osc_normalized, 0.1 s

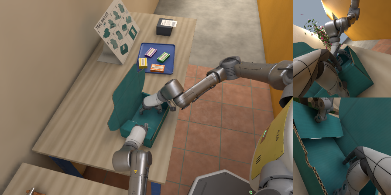R 619 -98 17, 6 -9 -99, 85 53 1, 53, tips 11 5 134, 16 100 135, 7 47 80, -11 44 71. L 571 63 66, 23 -40 -89, -10 90 -43, 20, tips 16 -26 122, 17 -76 122, 7 -47 75, -11 -44 67. Base. Camera 283 445 957, 34 -52 -78, -86 -52 -3

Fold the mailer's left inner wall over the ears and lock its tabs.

[0.000, 0.000, 0.000, 0.000, 0.000, 0.000, 0.27, 0.000, 0.000, 0.000, 0.000, 0.000, 0.000, 0.000, 0.000, 0.000, 0.000, 0.000, 0.000, 0.002, 0.005, -0.013, 0.105, -0.034, 0.018, 0.71, 0.002, -0.009, 0.001, 0.002, 0.010, 0.003, 0.000, 0.000, 0.000, 0.000, 0.000, 0.000, 0.000, 0.000, 0.000]
